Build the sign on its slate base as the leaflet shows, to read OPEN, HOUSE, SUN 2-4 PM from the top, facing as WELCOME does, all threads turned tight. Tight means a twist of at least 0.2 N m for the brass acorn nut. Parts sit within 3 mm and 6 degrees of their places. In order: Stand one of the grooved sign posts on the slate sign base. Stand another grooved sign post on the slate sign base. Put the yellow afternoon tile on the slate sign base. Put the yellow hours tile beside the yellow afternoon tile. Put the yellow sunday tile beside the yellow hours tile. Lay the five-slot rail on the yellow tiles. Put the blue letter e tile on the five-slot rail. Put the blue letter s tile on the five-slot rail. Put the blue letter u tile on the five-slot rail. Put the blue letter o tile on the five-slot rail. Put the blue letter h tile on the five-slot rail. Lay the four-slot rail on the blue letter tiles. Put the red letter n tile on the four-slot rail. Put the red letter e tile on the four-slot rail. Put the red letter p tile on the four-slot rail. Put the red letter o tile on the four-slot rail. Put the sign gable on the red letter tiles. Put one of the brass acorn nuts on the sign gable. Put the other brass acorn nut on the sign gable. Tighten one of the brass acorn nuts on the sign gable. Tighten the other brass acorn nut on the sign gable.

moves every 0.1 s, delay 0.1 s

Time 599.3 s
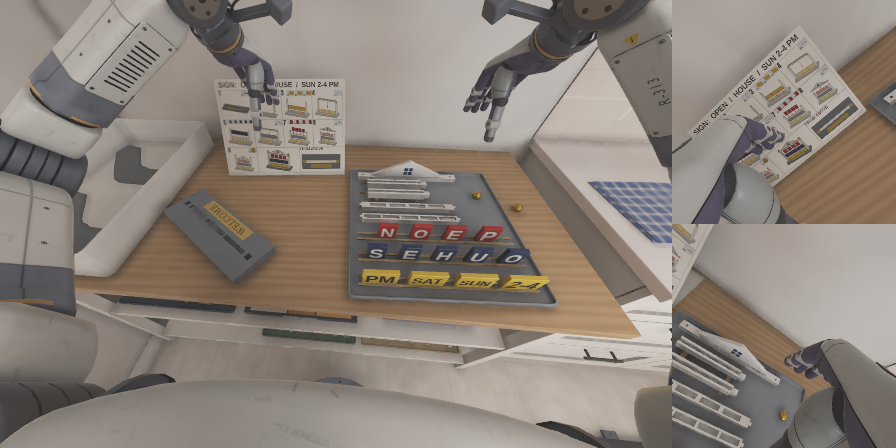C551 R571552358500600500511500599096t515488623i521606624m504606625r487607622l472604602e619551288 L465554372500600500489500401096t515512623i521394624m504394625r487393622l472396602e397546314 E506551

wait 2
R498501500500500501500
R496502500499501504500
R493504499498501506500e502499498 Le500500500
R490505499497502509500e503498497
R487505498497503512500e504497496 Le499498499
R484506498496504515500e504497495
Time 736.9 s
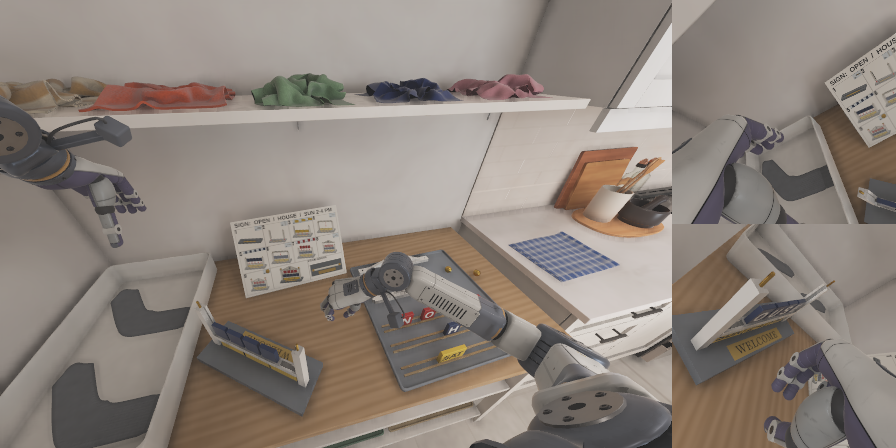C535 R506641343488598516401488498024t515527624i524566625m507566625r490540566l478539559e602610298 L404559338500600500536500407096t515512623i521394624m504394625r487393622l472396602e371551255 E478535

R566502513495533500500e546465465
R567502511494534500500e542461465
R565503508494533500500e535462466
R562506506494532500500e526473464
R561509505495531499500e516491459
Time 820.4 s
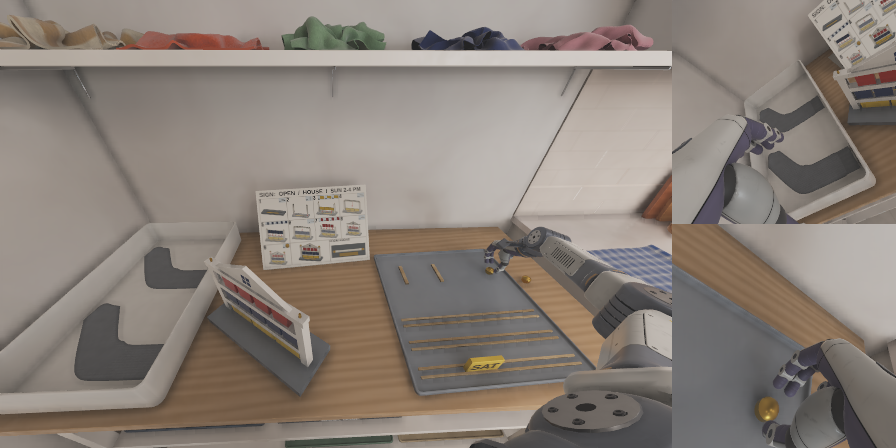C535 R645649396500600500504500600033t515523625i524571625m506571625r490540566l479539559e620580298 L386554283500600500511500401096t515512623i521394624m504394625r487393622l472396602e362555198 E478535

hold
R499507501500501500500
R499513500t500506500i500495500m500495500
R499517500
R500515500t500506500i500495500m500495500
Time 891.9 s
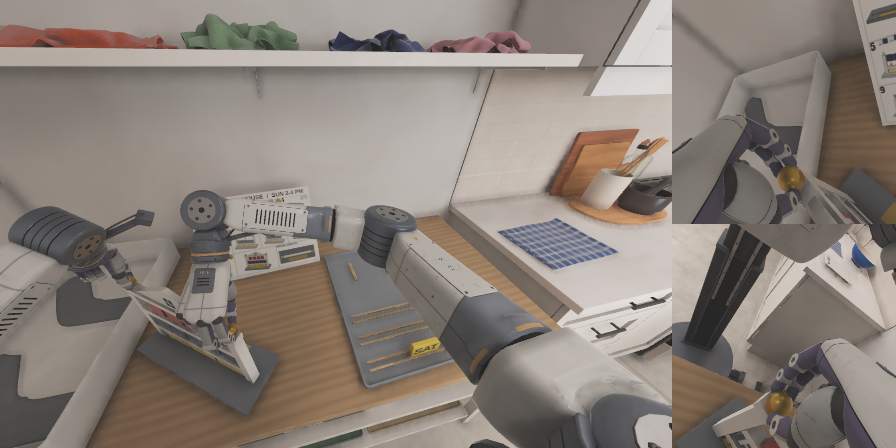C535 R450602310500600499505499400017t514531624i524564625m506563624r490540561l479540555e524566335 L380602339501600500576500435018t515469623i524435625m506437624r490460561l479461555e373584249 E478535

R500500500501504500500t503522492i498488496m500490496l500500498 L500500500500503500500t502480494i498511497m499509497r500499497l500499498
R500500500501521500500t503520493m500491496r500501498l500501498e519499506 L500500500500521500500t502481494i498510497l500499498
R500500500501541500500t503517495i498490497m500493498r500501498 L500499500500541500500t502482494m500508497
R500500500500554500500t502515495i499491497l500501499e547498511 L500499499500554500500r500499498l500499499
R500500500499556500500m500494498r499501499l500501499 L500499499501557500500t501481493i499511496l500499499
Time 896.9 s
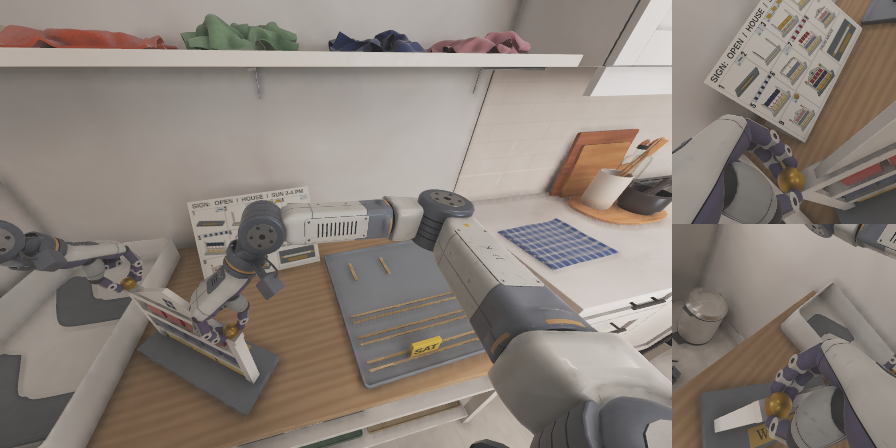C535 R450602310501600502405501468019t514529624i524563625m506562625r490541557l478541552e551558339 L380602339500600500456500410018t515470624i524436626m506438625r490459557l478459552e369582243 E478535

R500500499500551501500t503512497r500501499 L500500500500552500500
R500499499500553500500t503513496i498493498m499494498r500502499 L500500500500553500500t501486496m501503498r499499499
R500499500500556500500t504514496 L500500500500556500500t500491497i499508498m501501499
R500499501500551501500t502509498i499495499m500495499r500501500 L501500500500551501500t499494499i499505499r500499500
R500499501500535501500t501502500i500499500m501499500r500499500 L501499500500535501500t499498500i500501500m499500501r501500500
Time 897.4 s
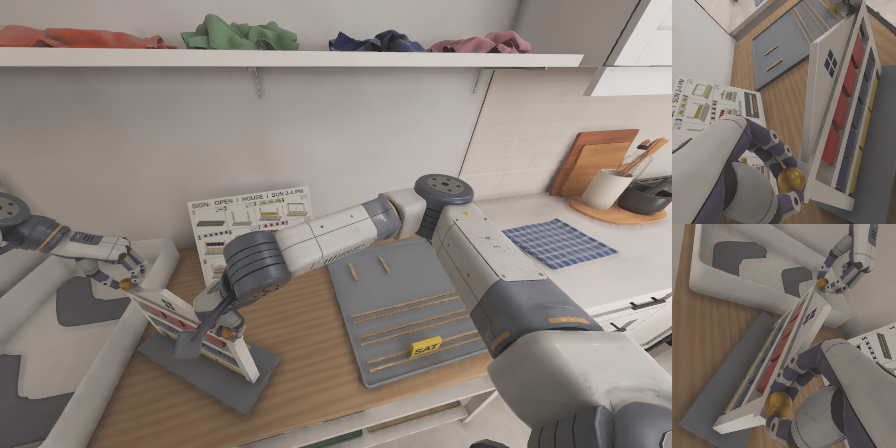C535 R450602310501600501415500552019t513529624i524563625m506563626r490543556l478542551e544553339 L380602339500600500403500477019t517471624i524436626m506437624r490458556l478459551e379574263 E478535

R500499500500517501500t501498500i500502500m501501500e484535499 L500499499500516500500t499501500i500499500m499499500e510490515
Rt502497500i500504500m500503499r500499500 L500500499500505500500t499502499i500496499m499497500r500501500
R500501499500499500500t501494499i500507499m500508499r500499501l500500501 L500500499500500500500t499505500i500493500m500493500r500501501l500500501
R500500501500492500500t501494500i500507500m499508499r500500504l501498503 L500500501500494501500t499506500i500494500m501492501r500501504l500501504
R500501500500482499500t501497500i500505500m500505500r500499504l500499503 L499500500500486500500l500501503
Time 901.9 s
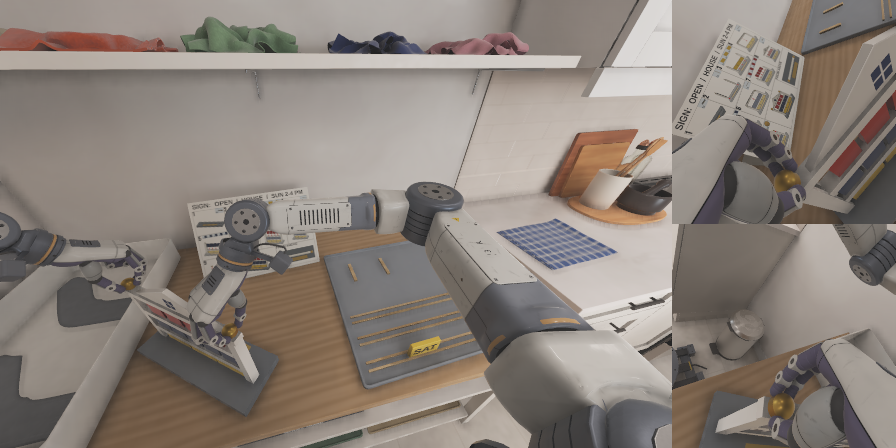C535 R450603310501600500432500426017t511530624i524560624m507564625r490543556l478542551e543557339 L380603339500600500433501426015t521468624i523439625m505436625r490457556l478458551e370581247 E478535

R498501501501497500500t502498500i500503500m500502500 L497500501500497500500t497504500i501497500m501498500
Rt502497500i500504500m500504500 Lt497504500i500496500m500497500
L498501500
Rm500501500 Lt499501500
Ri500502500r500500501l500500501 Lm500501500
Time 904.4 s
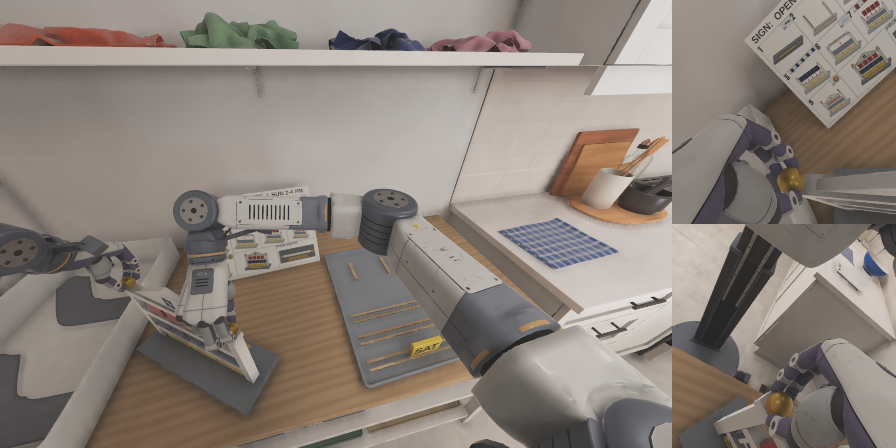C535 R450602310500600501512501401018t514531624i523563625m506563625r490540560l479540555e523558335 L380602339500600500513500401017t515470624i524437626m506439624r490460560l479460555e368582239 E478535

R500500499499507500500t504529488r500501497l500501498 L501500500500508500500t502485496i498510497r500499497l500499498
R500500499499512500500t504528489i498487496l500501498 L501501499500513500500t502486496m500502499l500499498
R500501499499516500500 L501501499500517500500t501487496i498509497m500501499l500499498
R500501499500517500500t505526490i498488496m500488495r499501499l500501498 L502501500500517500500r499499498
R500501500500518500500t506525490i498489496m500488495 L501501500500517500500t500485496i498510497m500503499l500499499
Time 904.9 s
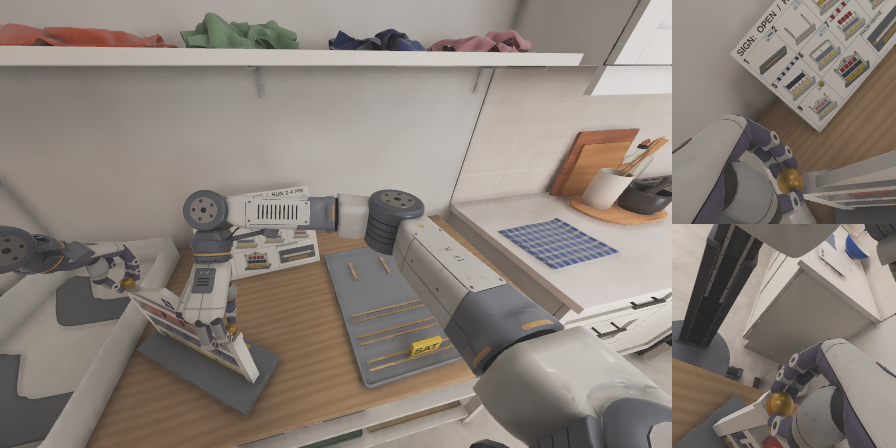C535 R450602310500600500493500400017t511531624i524563625m506563625r490541557l479541552e528559336 L380602339500600500493500400018t516470624i524437626m505437624r490459557l478459551e367582238 E478535

R500501500500517500500t508524491m500488495r500501499 L501501501500517500500t500480494i498512496m500506498r499499499
R500501500500517500500t509523492i498491497m499489495r500501499e517497504 L500501500500518500500t500476492i498514496m501508497r500499500
R499501500500516500500t510523492 L501501500500516500500i498515495
R499501500500511501500t511524491r500501499 L501501500500510500500t498477492i498514495
Rt512524491m499487495 Lt496479492m500507497
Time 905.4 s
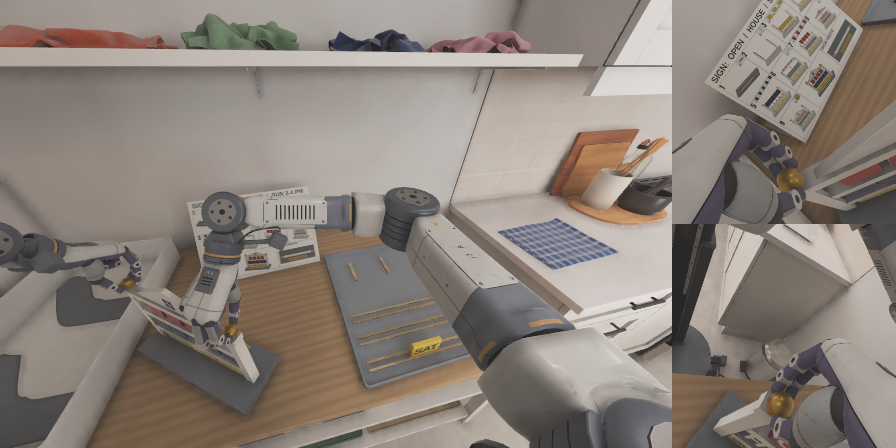C535 R450603310500600500470500405018t509531624i524562624m506564625r490542556l478542551e534559338 L380602339500600501470501405017t519469624i524438626m506437624r490457556l478458551e368582240 E478535

R500501500 Lt496480493i498511496
Rt513526490i498490496m500487494 Li498510497m500507497r500499499
Rt513527490
R500501500500505499500 L499501500500505500500t496480493
R500501499500511499500t513528489i498489496m500486494 L499501501500512500500
R500501500500516500500t514529489 L499501501499517500500
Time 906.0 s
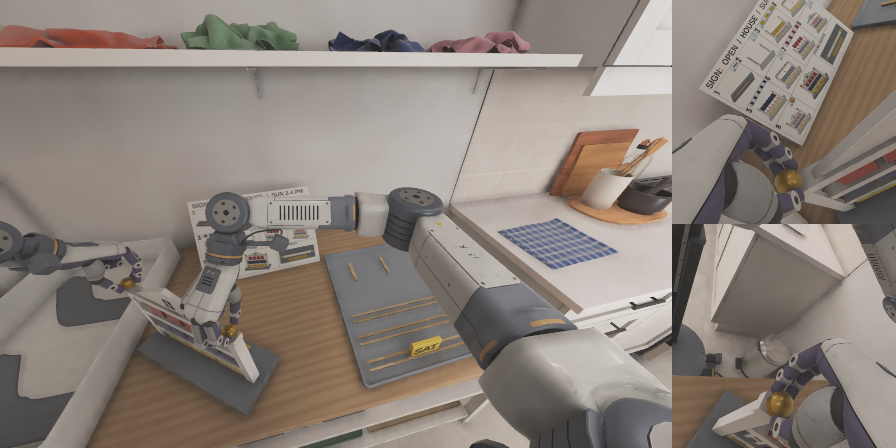C535 R450603310500600500465500406018t510531624i524562624m506564625r490543556l478542551e535559338 L380602339500600501465501406017t517469624i523438626m506437624r490457556l478458551e368582240 E478535

R500501500500518501500 L499501501499518500500t495481494
R500501501499515500500t509530488 L499501501500514500500
R499500500t509529488m499485493
R498500500500503500500t509528488 Lt492481493
Ri497491497 L498501500500501500500
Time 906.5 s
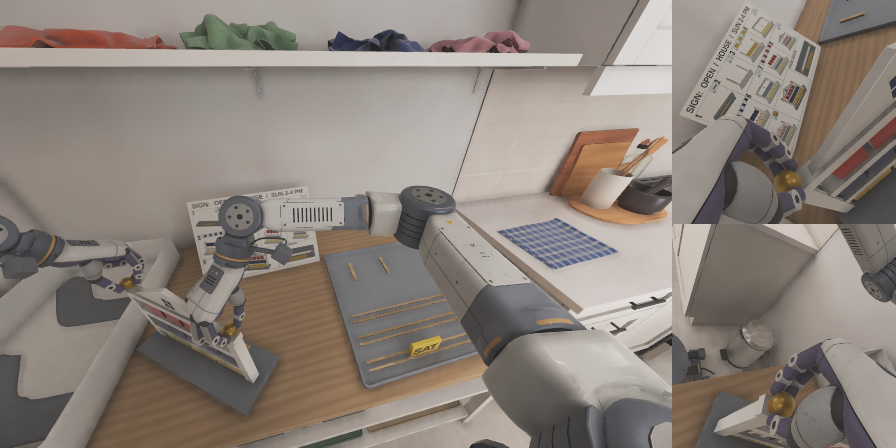C535 R450603310500600500446499416017t514531624i524561624m506564625r490543556l478542551e541558339 L380602339500600500446500416017t518469624i523438626m506437624r490457556l478458551e369581244 E478535

Lt491482494i499509497
R499500500500500500500t507520493i498493498m500489496 L498501501500500500500t494487496i500507498m500505498
R498501500500496500500t502506499i500498499m500497499e497498500 L498501501500496500500t498496499i500502499m500502499
R498501500500494500500t500499500i501501500m500501500 L498501501500494500500t500501500i499498500m500499500
R498500500500495500500t500497500i500504500m500503500 L498501501500495500500t500503500i499496500m500497500
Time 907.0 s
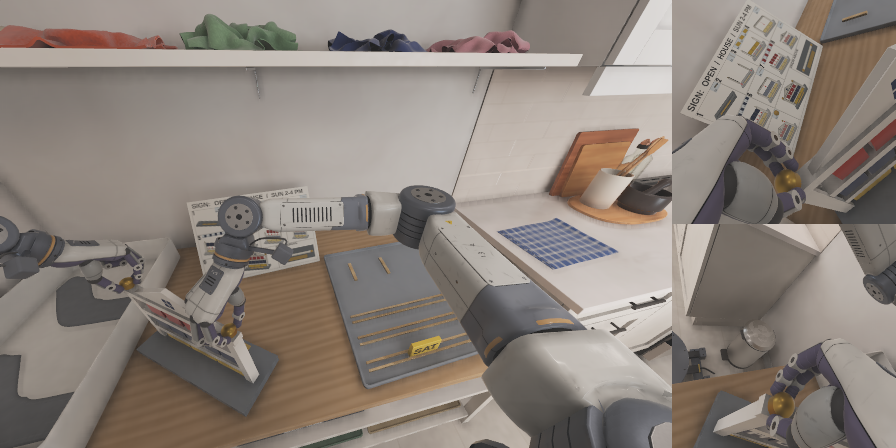C535 R450603310499600500450500413019t514529624i525562624m506565625r490543556l478542551e540558339 L380602339500600500450500414019t519470625i524438626m506436624r490457556l478458551e369582243 E478535

Rm500504500 Lt499504500i499495500m500495500
Rt500499500m500503500 Lt499503500m500496500
Ri500501500m500501500 Lm500501500
Rm500499500 Li500497500m500502500r500501501l500500501
R501500500500498500500t501496500i500503501m500502500r500499502l500499501 L500500499500498500500t498504500i500495500m500498501r500502504l500502504
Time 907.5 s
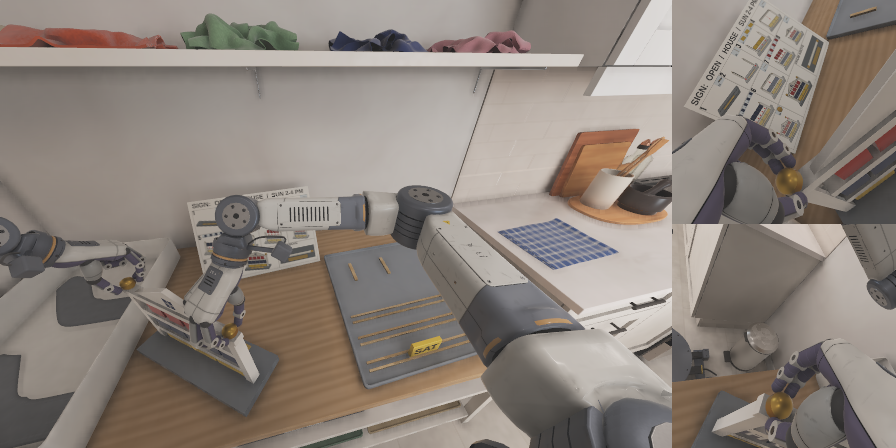C535 R450603310499600500452499413025t514526624i524565624m506568625r490543556l478542551e540558339 L380603339500600500451500413027t518474625i523432626m506433624r490457556l478458551e369582243 E478535

R501500500500493500500i500504501m500503500r500497503l500498505 L500500500500493500500m500496501l500501503
R500500500500483499500i500504501r500498506l500499504 L499500500500483500500t498503500i501498500r500502506l501502505
R500500500500467499500i500503500r500499504l501498504e469502494 L500499500500467500500t498501500m500498500r500500504l500500503e494497485
R500499500500455500500t501505500i499496500m501496500r500500507l501499505 L500499499500455500500t498493500i500506500m500505500r500501506l501501505
R499499499500460500500i499496500 L500499499501461500500t499494500i500506500m500505500
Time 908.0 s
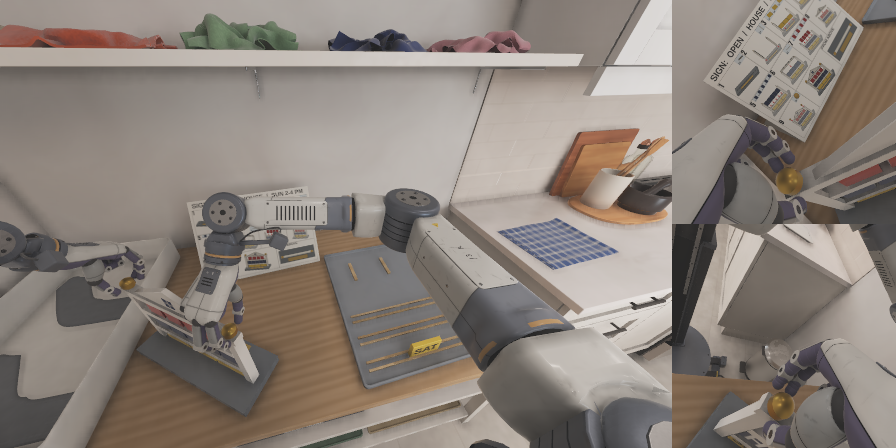C535 R450603310500600500488500401031t515524624i524569625m506570625r490540562l479539556e530559337 L380602339500600500488499401032t515477625i524430626m506430625r490459563l478460557e367581238 E478535

R499499499500474500500t500505500m500496500l500500503 L500499500501474500500t500494500i500506500m500505500
R500500501500488500500t500499500i500496500m500496500 L500500501500487500500t500495500i500506500m500505500
R501500501500496500500m500496500 L501500501t501490497i499505498m500504498r500500499l500500499
Rt500501500i500499500m500498500 Lt502477492i498511496m500509496r500500497l500500497
Rt501516496i499495498m500495498r500500499l500501499 Lt504469486i498515494m499513493
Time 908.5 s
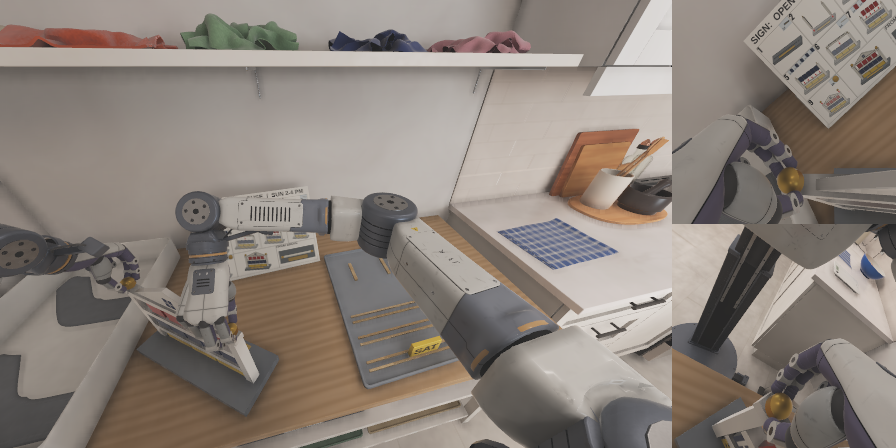C535 R450602310500600499513499401023t515525624i524563625m506564625r490540566l478539559e523560335 L380602339500600500513500401018t515469624i524435625m506437625r490460565l479461558e367581238 E478535

Rt503530490i498489496m499489495r500500497l501500497 Lt503477491i498513496m499510496r500500497l501499497
Rt503532487i498487495m499488494l501501497 Lt503481493i498511496m500508497r500500497l501499498
Rt504533486i498485495m499486494r500500497 Lt503479492i498512496r500500497l501499498
Rt505534485i498484494m499486493r500500497l501500498 Lt503476491i498513496m500509497r500500497l500500498
Rt505533486l500500498 Lt502481494i499510497m500506498r500500497l500500498
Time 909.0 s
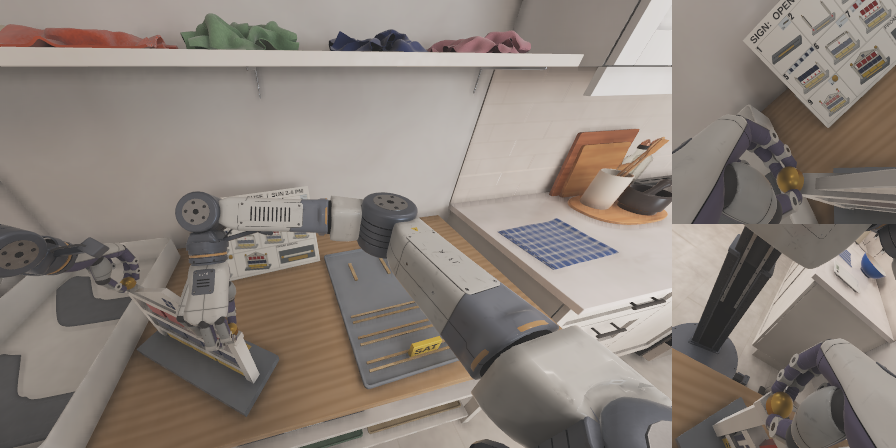C535 R450603310500600499512499401018t514530624i523563625m506562624r490540563l479540556e523560335 L380602339500600500512500401017t515469624i524436625m506438624r490460561l479460555e367581238 E478535

R500500499500505500500t505532486m500487494r500500497l500500498 L501499500500505500500t502480493i499511497m500506497l500500498
R501500499501512500500t504530488i498485495m501489495r500500497l500500498e512496504 L501499500500512500500t503478492i498512496m500507496r500499498l500499498
R501500499501518500500t504528489i498486495l500501498 L501499500500518499500t502481493i498510496m500506497l500499498
R501500499500520500500t504526490i498487496m500490496r500501497l500501498 L501499501500521499500t501479492i498512496r500499498
R501500499500521500500t506525491i499489496m499490496l500501498 L501499501500522500500t501475490i498514495m500508497r499499499l500499499
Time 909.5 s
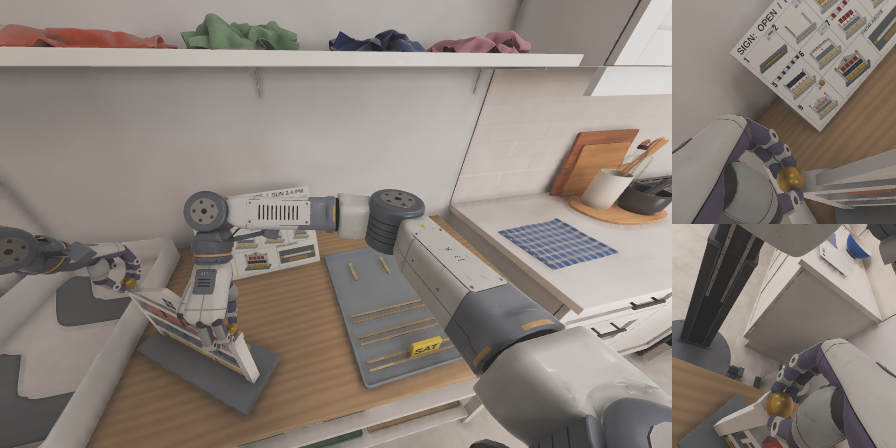C535 R450603310500600500496500400017t512530624i523562624m506563624r491540559l479540553e527559336 L380602339500600500496500400017t517469624i523435625m506438624r491459557l478459552e367581238 E478535

R500500500500521500500t508523492i499490497m499490496 L502499501500522500500t500471488i498518494m500510496
R500500500500521500500t509522492i498492497m499491496r499501499l500501499 L502499500500521500500t499469487r499498499
R500500499500522501500t510521493m500491496e520495505 L502499500500521500500t497470487
R500501499500522501500t511520493i498493497r499502499 L503499500500522500500t495471487m500508496
R501500499500521500500t511522493i498491497m500490496 L503499500500522500500t493474489i497517494m500507497
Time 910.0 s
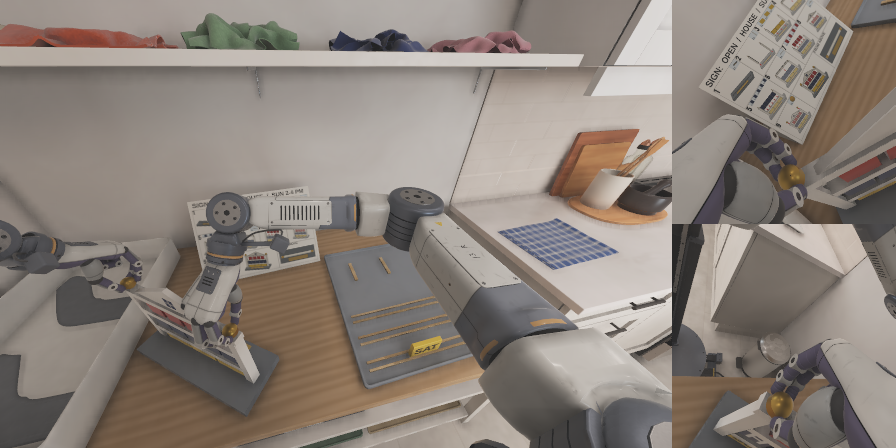C535 R451603310500600500462500408018t510530623i524562624m506563624r490542556l478542551e536559338 L379602339500600500463500407015t522468624i524435625m506440623r490457556l478458551e368581240 E478535

R501501499500521500500t510525491i498490496m500489495 L503499500500522500500t492476490m500506497
R500500500500521500500t509528489i498489496m499487494 L503500500500522500500t490478491i498516495m501505498
R500500500500516501500t510529488i498489496m499486494 L503500500500517500500t489479491i498515495m501504498
Rt511528489m499487494 L503499500500510500500t492481493i499514496m501503499
R499500500500500501500t506513496i498495498m501494497 L503500499500502499500t494491497i499507498m501501499
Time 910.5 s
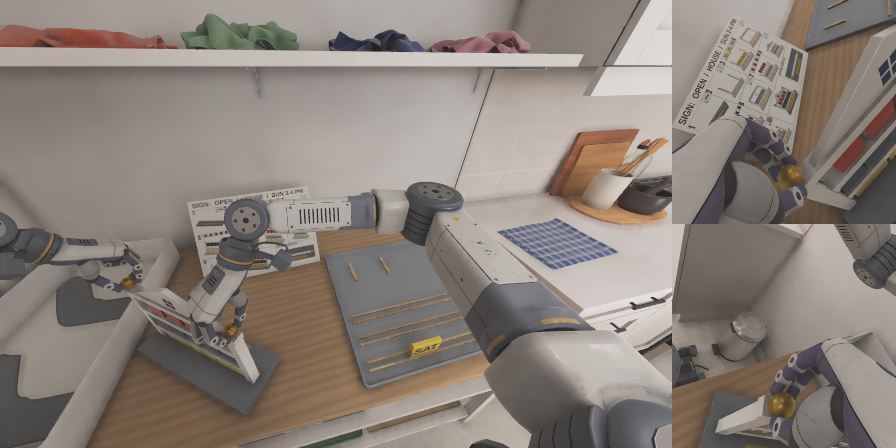C535 R451603310500600500436500423016t511531623i525560624m505563624r490543556l478542551e544557339 L379602339500600500436500423015t522468623i524434625m505441623r490457556l478458551e370580246 E478535

R499500500500495500500t501499500i499500500m501500500 L503500499500496499500t500501500i499500500m500499500
R499500500500494500500t501497500i500503500m501503500 L503500499500494500500t500502500i499497500m500497500
Rt501497500i500503500m500503500 Lt500503500i500496500m500496500
Li500497500m500497500
Rm500501500 Li501500500
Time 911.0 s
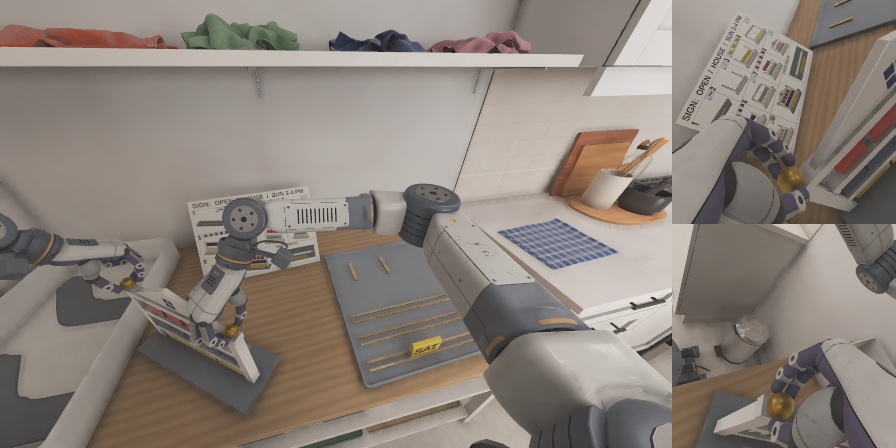C535 R450603310500600500440500420023t511527623i525564624m506566624r490543556l478542551e543558339 L380602339500600501440501420023t522472624i523431625m505437624r490457556l478458551e370581245 E478535

L501500500i500502500
Rm500499500
hold
R500500500500499500500t501496501i500504501m500503501r500499502l500499501 L500500500499499500500t498505500i500497500m500495500r500501502l500501501
R501500500500494500500t502496501i499506501m500504501r501497503l501497503e496498499 L500500500499495500500t496505500m501494501r501503503l501502505
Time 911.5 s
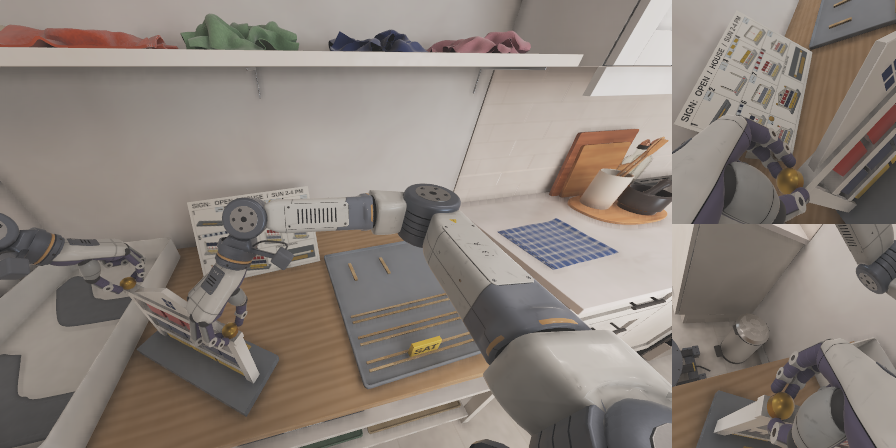C535 R450603310500600500440500420025t511526623i525565624m506566624r490543556l478542551e543558339 L380602339500600500440500420024t522473624i524432625m505435624r490458556l478458551e370581245 E478535

R501499500500487500500t503496501m500504501r500498506l500499504 L500500500500487500500t495505500m501494501r500502506l500501503
R500499500501475500500m500503500r500499504l500499503 L499500499500474500500t495502500r500501504l501501506e493499483
R499499500500464500500i500502500l500501504 L499499499500464500500t497501501m501498501l500501504
R499500500500457499500r500500502l501499504 L500499499500458500500t498501501r500500502
R500500500500459499500t501506500i500494500m500493500r500500505l501499504e463500491 L500500500501459500500t499494500i500505500m501504500r500500504l500501502
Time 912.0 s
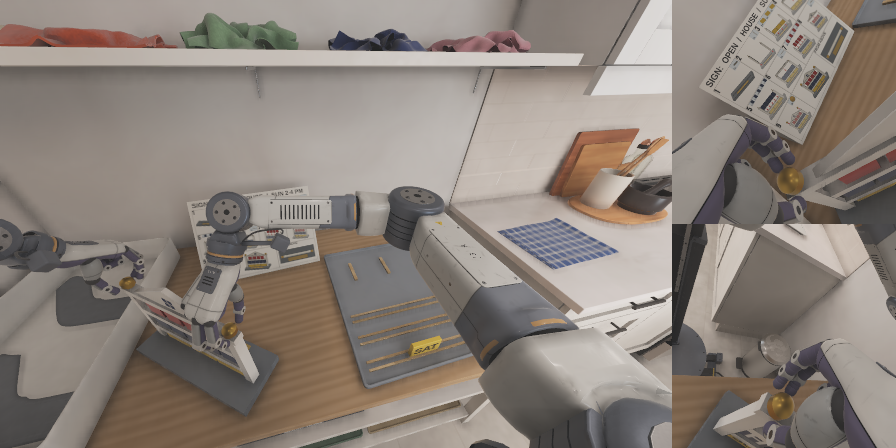C535 R451602310500600500474500403034t514522624i524571625m506571625r490540562l478540556e536558338 L380602339500600500473499404033t516478624i524429625m506429625r490460562l478460558e368580241 E478535

R500500500500469500500i500491500m500490500r500500504 L501500500501468500500t499494500m500505500r500500504
R500500501500481500500i500494500m500496500 L500500500500480499500i500505500m500505500l501500501
R500499500500491500500t500499500i500496500m500496500 L501499500500491499500t500496500i500505500m500505500
R500500500t500508498m500497499 L501499500500497500500t500496500m500505500
Rt502523493i498491497m500490496r500500497l500501498 L500500500t501492498i499503499m500503499
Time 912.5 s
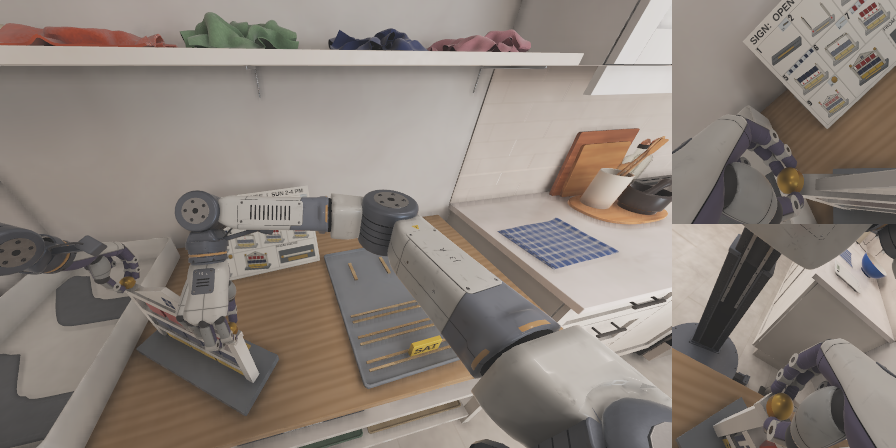C535 R450602310500600500513500401023t515526625i524563625m506564625r490540566l479539560e524558335 L380601339500600500512500401022t515472625i524435626m506435625r490460566l479461559e367580238 E478535

Rt504535486i497486495m500485493l501500497 Lt502479493i498509497m499509496r500500497l500500498
Rt504535484i497484493m499484492r500500497l501500497 Lt504467486i498515494m499514493
Rt505535484i498483493m499483492r500500497l501501497 Lt504470487m499513494r500500497l501500497
Rt505534485r500500497l501500497 Lt504469488i498516495m500514494r500500497
Rt505532486i498484494m500484493r500500497l500500498 Lt504470488l501499498
